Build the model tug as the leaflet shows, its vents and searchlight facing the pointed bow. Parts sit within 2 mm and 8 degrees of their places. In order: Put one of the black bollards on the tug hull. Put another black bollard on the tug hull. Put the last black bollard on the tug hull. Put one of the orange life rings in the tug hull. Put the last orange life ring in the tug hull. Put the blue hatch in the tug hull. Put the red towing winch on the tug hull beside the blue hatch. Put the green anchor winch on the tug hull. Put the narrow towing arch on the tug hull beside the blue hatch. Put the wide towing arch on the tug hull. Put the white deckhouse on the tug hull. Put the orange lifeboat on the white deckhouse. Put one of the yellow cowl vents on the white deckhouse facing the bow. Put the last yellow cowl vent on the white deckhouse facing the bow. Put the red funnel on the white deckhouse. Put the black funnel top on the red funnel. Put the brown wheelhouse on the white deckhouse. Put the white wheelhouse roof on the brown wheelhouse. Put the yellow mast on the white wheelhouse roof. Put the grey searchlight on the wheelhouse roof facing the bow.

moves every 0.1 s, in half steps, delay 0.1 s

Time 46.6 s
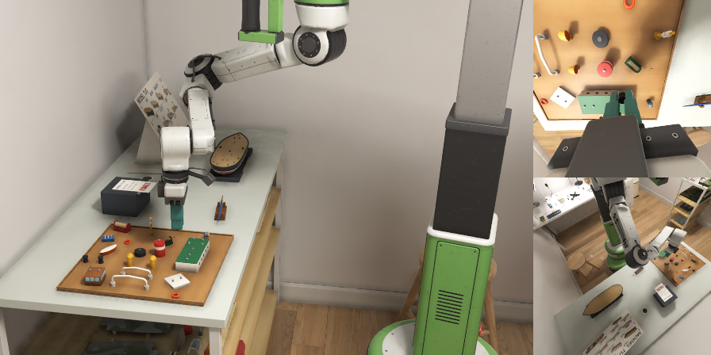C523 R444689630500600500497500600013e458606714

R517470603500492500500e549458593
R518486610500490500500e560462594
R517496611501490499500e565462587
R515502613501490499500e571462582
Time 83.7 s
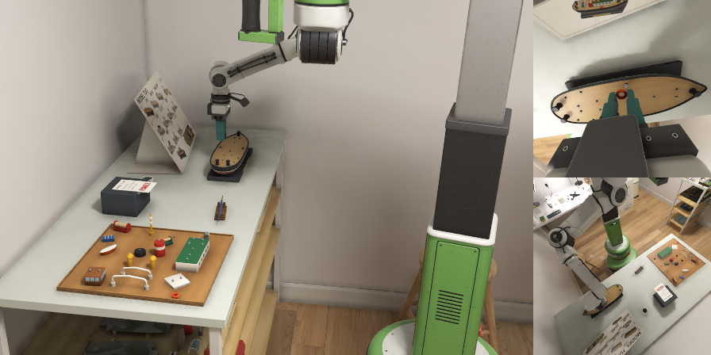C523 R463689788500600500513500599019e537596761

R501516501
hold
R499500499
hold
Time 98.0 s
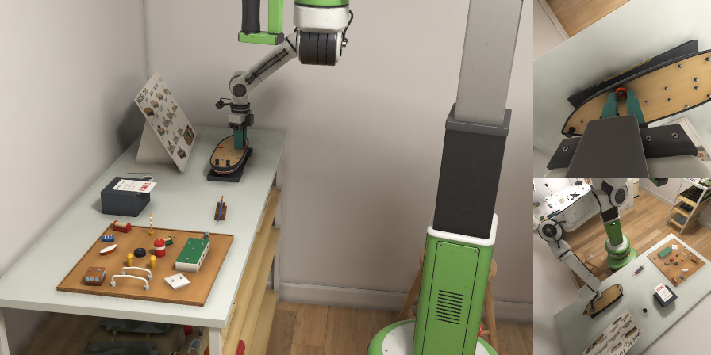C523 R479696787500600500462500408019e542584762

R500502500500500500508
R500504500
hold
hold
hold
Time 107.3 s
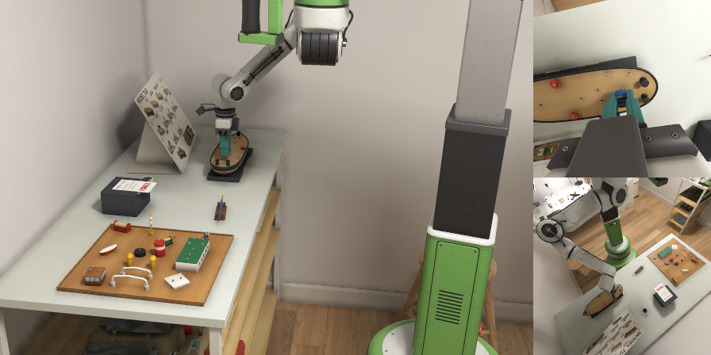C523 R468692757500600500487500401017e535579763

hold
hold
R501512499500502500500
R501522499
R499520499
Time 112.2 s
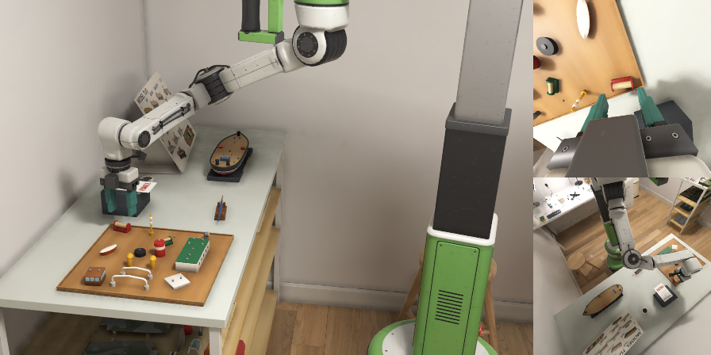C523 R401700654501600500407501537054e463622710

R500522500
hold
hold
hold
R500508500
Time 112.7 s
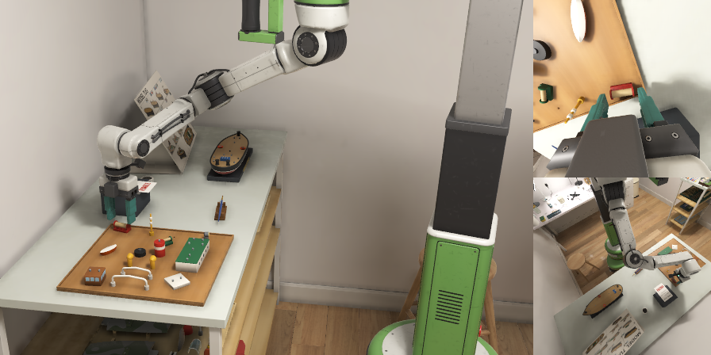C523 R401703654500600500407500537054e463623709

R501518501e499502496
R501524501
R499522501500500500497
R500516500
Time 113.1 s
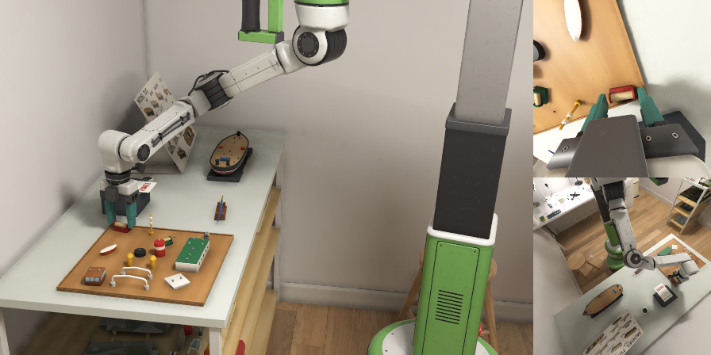C523 R401707654500600500407500537054e463624708

R500508500
R501504499
R501502499500500500497
hold
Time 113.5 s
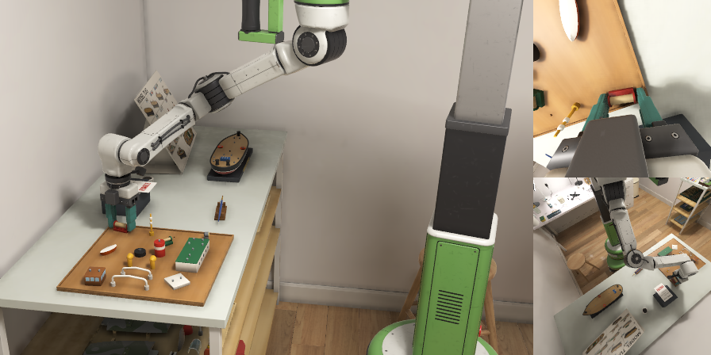C523 R401709654500600500407500537048e463625707

R500498500500500500497
hold
R500498500500500500497
hold
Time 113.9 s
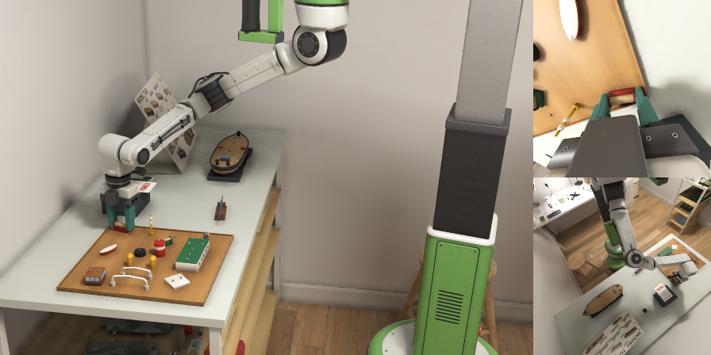C523 R401708654500600500407500537044e463625707

R500500500500500500497
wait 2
R500500500501500501497
hold
R501490499500500500500
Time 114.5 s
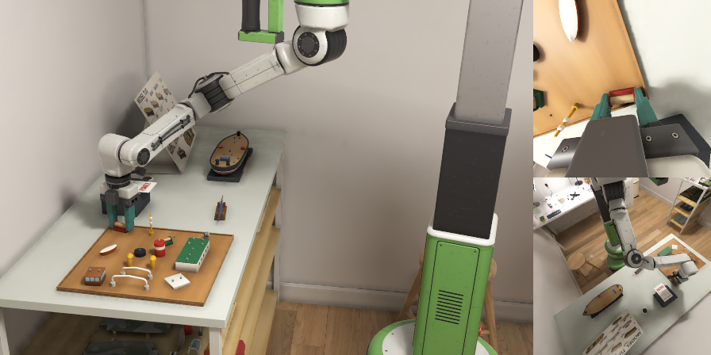C523 R401708654500600500407500537043e463625707

R503472500
R503446506
R508424515e499464538
R518416532
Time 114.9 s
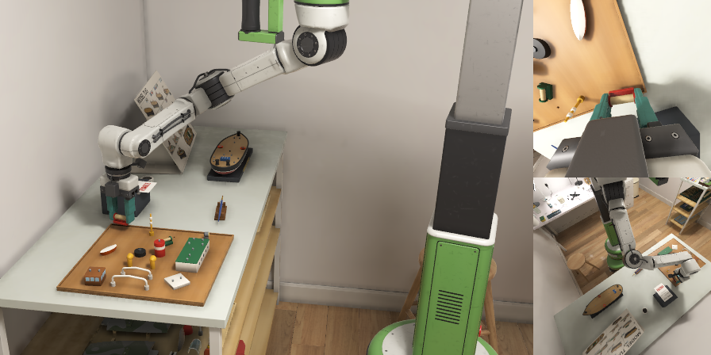C523 R402698655500600500407500537043e463621712

R531422553500498500500
R542442570500496500500
R549464585500494497500e554478578
R553484592500494497500e564482577
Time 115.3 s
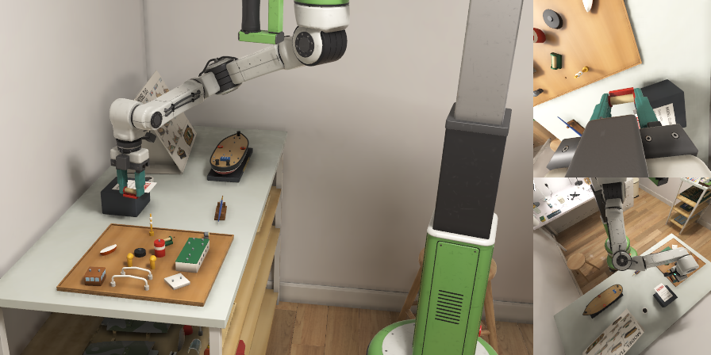C523 R410685669500600500406500534043e472615728

R556494595500494500500e571486573
R557500594500494500500
R557500596501494499500
R556500595500494497500
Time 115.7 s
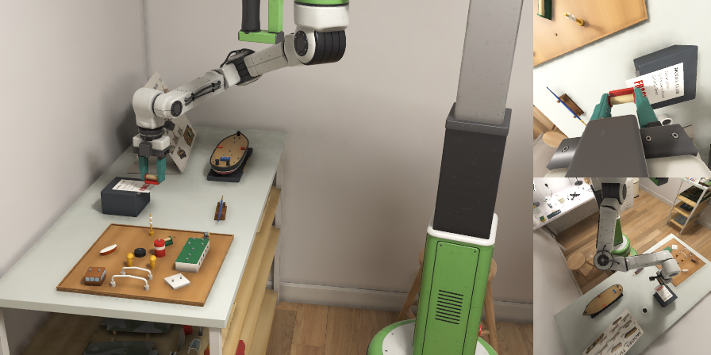C523 R422685690500600500405500530043e488613743

R556498595499494499500
R556500595500494500500e584478548
R556500595500494500500
R557500594501494499500
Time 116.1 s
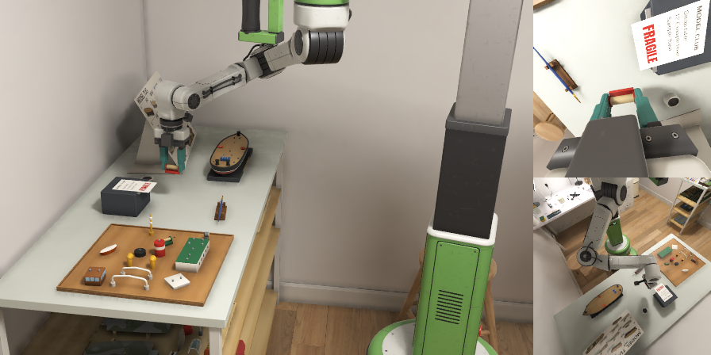C523 R434685710500600500403500526043e507609753

R557498594501494499500
R556500595500494500500
R556498595500494500500e580474520
R556498595e574468517
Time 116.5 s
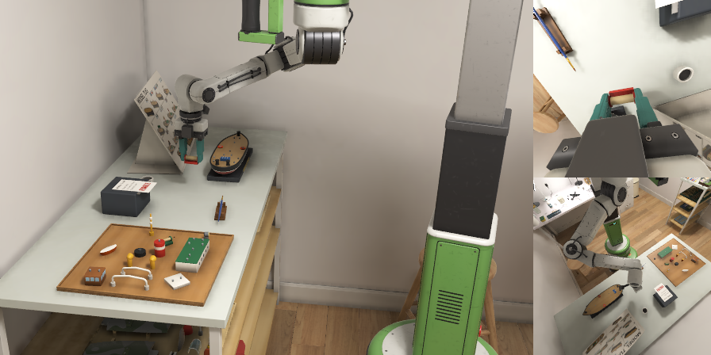C523 R446685730500600500402500521043e525604758

R556500595500496500500
R556500595500494500500
R556498595501494499500
R553500592501494499500
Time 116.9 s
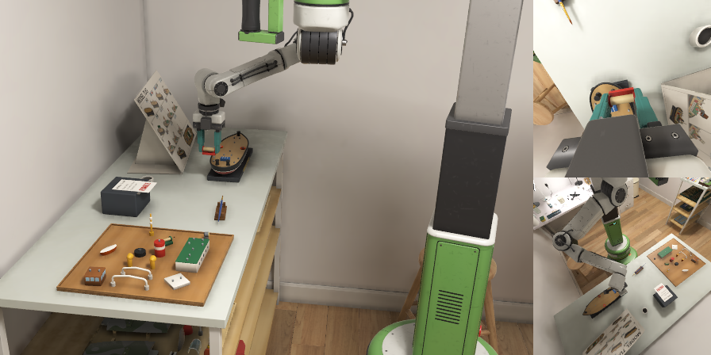C523 R458685751500600500402500517043e539599760

R553500589500494500500
R546504577500496500500e540482499
R535510560500498500500e526490499
R522520537500498500500e511502498
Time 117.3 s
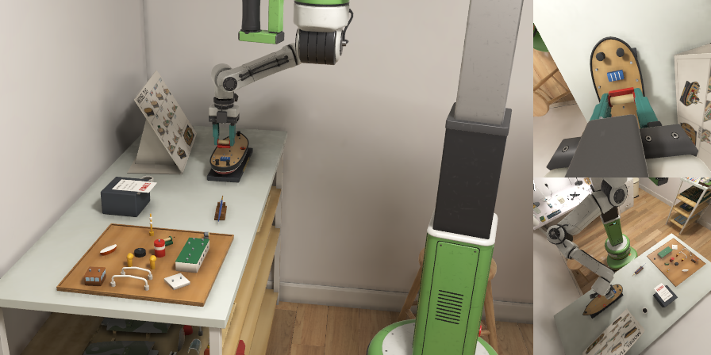C523 R468686767500600500401500514043e547596760

R511526515
R503522503
R499510499
R500502500
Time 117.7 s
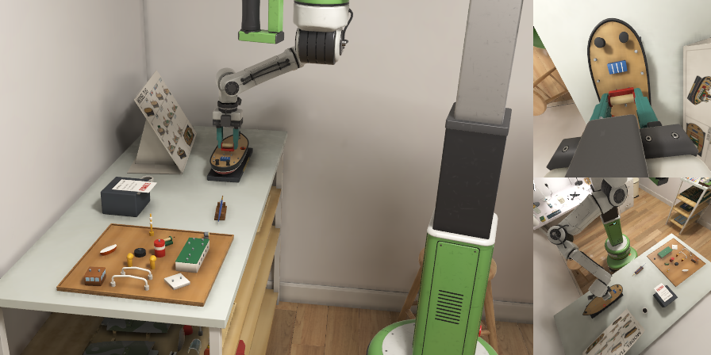C523 R469690769500600500401500514043e548598760

hold
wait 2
R499510499
R499520499
R499520499
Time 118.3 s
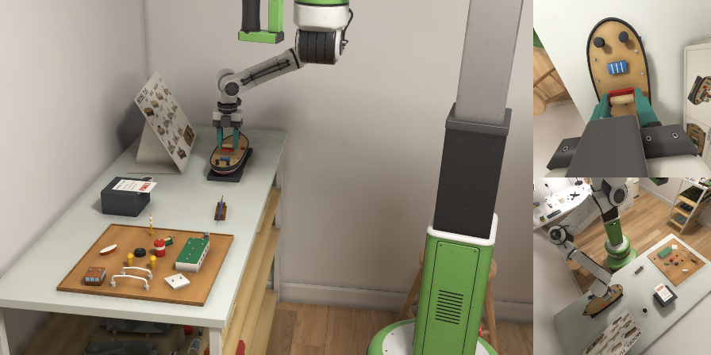C523 R469692769500600500401500514043e547599759

R500512500
R500506500
hold
hold
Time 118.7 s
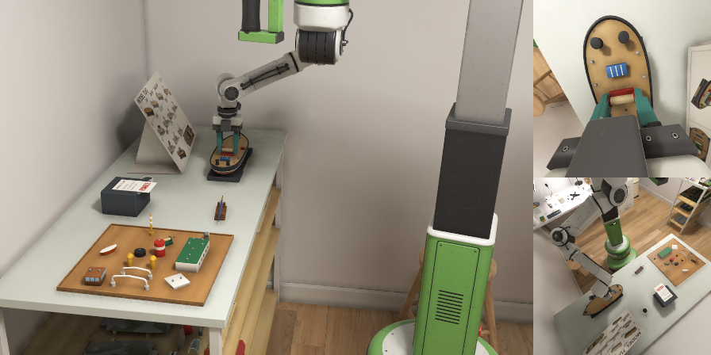C523 R469694769500600500401500514043e547600759

hold
R500502500500500500508
R500504500
R500504500
hold
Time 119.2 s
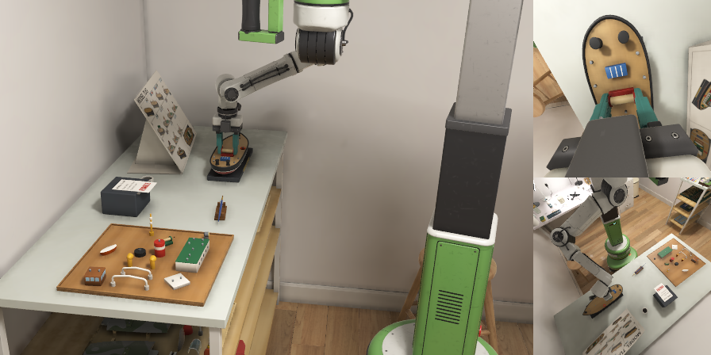C523 R469695769500600500401500514048e547601759

hold
hold
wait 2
R500480500
R500462497
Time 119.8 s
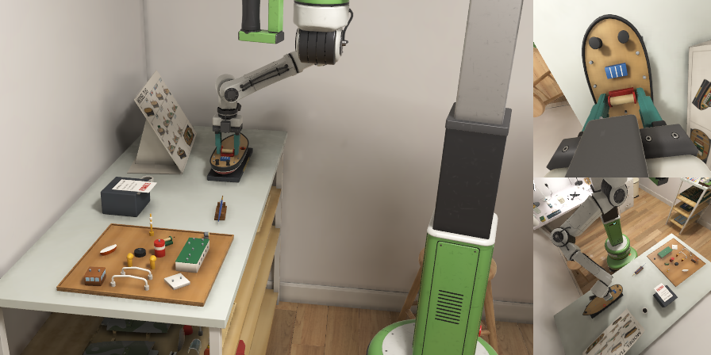C523 R469694769500600500401500514051e547600759

R498460489
R494470473500496500497
R486482445500490500500
R479492420500486500500
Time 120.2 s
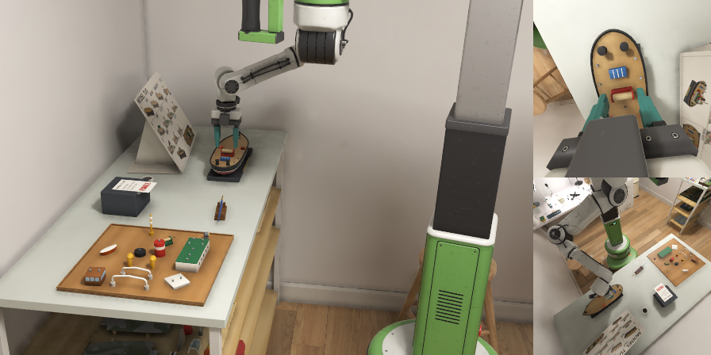C523 R467687763500600500401500510051e547597760

R475498401500482500500e473504503
R473500392500480500500
R472500391500478500497
R472500391500478500500
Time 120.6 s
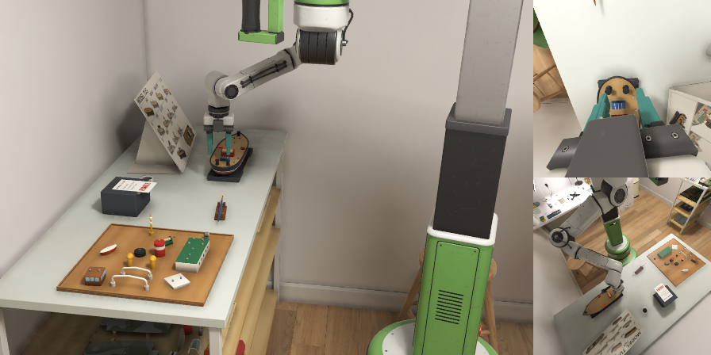C523 R462687741500600500400500496045e540599760

R473500390500480500500
R473500390499480499500
R472500391499480499500
R472500391500480500500
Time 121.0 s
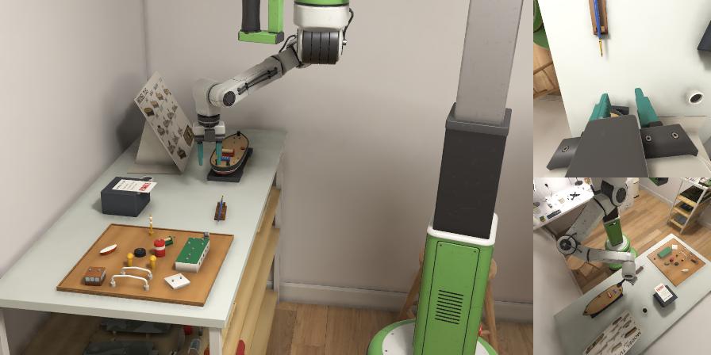C523 R456687717500600500402501481045e527604759

R473500390499478501500
R472498391499478501500
R472498391500480500500
R472500391500480500500
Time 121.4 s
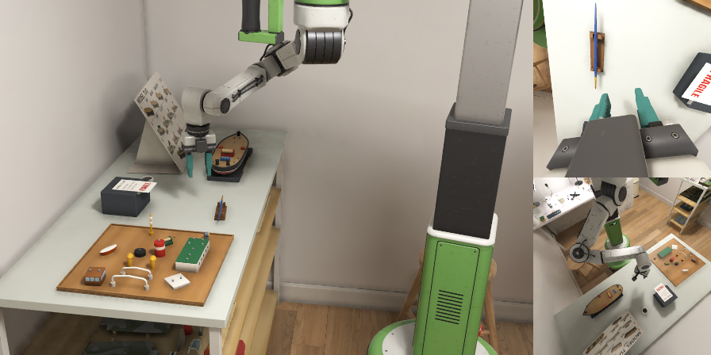C523 R450687694500600500406500466045e509610753

R472500391500480500500
R473500392500480500500
R472500391500478500500e408514443
R472498391499478501500e410512436
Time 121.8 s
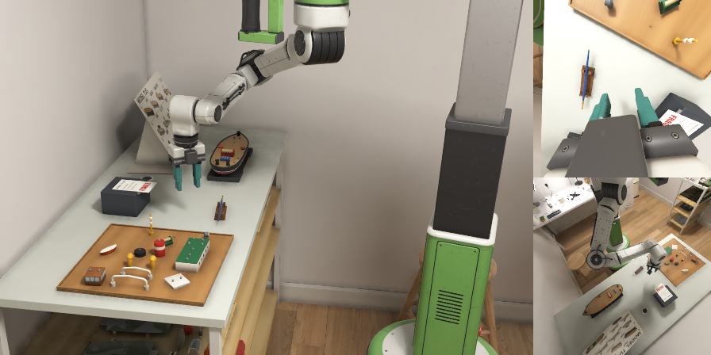C523 R444687670500600501413500452045e489615742

R473500390499480501500
R475500391500480500500
R473504392500480500500
R473514398500482500500
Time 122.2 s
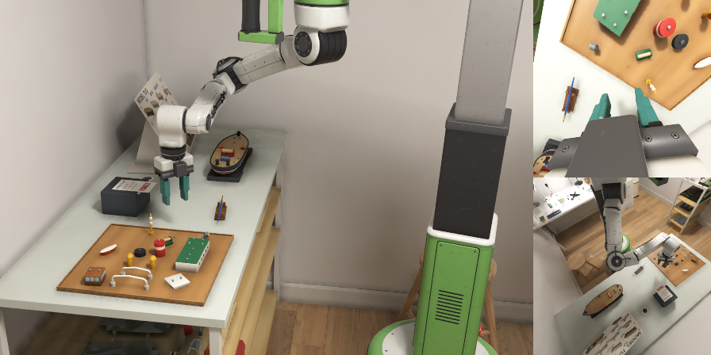C523 R438687647500600501421501439045e471618725

R479528420499488501500
R487540444499494501500
R493540471
R498536489
